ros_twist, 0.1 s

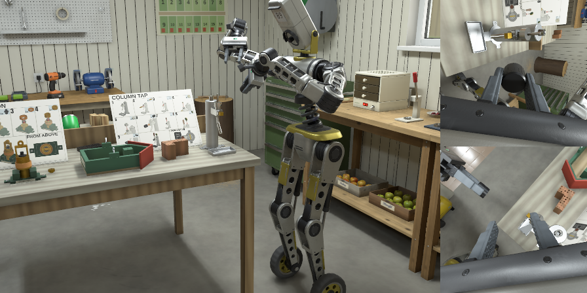R 368 -106 424, 44 50 -74, 75 -67 0, 52. L 399 65 325, 4 -77 -64, -33 -62 71, 33. Base. Camera 1347 1675 580, -44 -86 -27, -89 46 -1

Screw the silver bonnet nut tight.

right_twist: {linear: {x: 0.000, y: 0.000, z: 0.000}, angular: {x: 0.00, y: 0.00, z: 0.00}}
right_gripper: {position: 0.052}
left_twist: {linear: {x: 0.025, y: -0.037, z: -0.074}, angular: {x: -0.34, y: 0.57, z: 0.15}}
left_gripper: {position: 0.024}
cmd_vel: {linear: {x: 0.000, y: 0.000}, angular: {z: 0.00}}
